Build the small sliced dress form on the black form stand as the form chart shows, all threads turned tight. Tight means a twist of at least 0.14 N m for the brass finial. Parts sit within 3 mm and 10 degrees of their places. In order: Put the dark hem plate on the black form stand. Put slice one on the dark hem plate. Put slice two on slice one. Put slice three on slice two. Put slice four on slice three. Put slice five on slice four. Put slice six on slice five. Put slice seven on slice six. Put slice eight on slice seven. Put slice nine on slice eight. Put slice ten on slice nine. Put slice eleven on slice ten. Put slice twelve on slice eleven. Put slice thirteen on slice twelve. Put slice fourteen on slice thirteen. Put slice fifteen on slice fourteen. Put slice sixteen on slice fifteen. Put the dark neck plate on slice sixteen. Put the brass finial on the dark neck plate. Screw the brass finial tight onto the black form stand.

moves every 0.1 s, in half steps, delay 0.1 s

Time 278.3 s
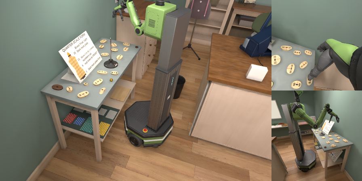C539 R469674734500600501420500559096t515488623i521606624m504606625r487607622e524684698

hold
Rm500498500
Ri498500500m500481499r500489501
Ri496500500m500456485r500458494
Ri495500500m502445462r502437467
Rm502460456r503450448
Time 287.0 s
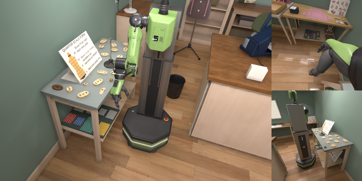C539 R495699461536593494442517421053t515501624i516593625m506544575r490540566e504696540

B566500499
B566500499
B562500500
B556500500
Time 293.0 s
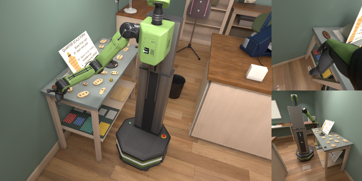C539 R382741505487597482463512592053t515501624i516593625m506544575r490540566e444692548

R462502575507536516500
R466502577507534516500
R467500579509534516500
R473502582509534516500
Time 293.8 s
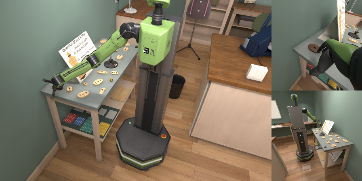C539 R368742539460592506510498599053t515501624i516593625m506544575r490540566e439688559

R493506585511532517500
R498506572509526514500
R501504554509520510500
R502502529504510506500
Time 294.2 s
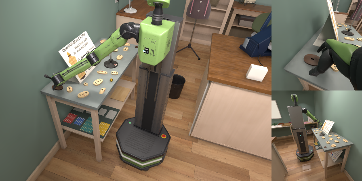C539 R367743554454586520529494595053t515501624i516593625m506544575r490540566e438687563

hold
hold
R500500500
R499502502
R498510506499502502500
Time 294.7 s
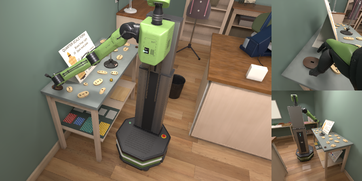C539 R367743555453586521531494595053t515501624i516593625m506544575r490540566e438687563

R496520511497504503500
R490530513495502502500
R487534512495500502500
R488530508493500502500
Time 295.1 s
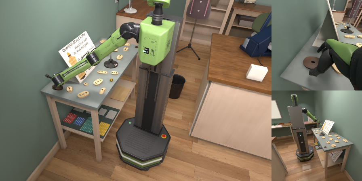C539 R365748558452585520532496595053t515501624i516593625m506544575r490540566e438687562

R492522505
R496510500
R498502499
R500500500500498500500
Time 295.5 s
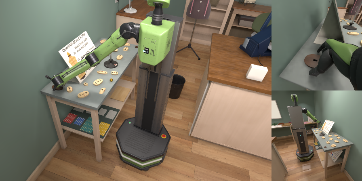C539 R364752558451586518532499595053t515501624i516593625m506544575r490540566e438687560

hold
hold
hold
R498500499
R496504499498500499500
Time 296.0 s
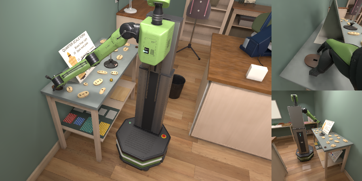C539 R363752558451586517532499595053t515501624i516593625m506544575r490540566e438687560

hold
R501504498
R503504499
R500506500499500497500
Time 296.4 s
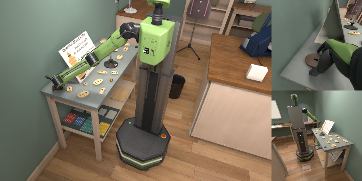C539 R363753558452586516532500595052t516501624i516593625m506544575r490540566e438687559

R500506500t498499500
R500500500500500500500
Ri499500501
Rt497498501
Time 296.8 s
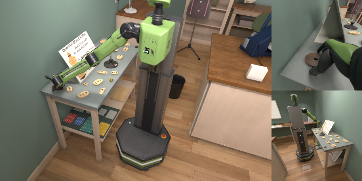C539 R363753558452586516532500595052t516501624i516594625m506544575r490540566e437686559

Rt497498500
hold
hold
R502502501501500498500t498501500i500498500
R502504501t499509501i500491501m500500498r500500498
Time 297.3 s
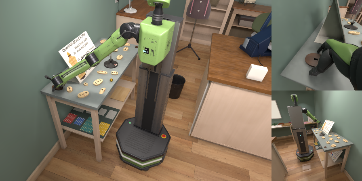C539 R363753558452586516532500595054t516500624i515593626m506544575r490540566e437686559

Rt500516501i501485501m500500497r500500497
Rt500514501i501487501m500500497r500500497
R501506503t499509500i500492500m500500497r500500497
Rt498500499i499500499m500500497r500500497
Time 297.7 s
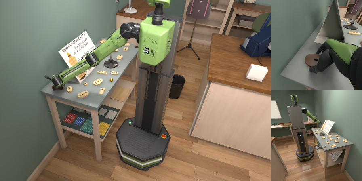C539 R363752558452586516532500595038t517511626i516583627m506544571r490540563e437686559

Rt498494499i499506499m500500497r500500497
Rt498491499i499509499m500500497r500501498
Rm500500501r500501501
Rm500500503r500500503
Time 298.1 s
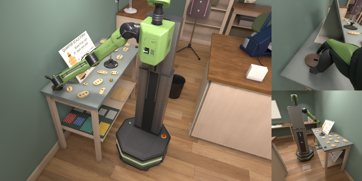C539 R363753558452586516532500595046t517505625i516590626m506544568r490541560e437686559

hold
Rt498507500i500492500m500500503r500499503
Rt498513500i500487500m500500501r500500501
Rt499517499i500483499m500500497r500501497
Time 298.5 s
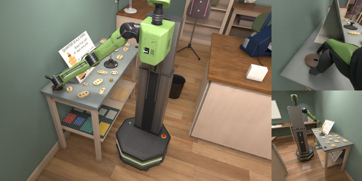C539 R363753558452586516532500595043t517507625i516586626m506544572r490540564e437686559

Rr500500497
Rt499512499i500489499r500500497
Ri500488499m500500497r500501497
Rr500501497
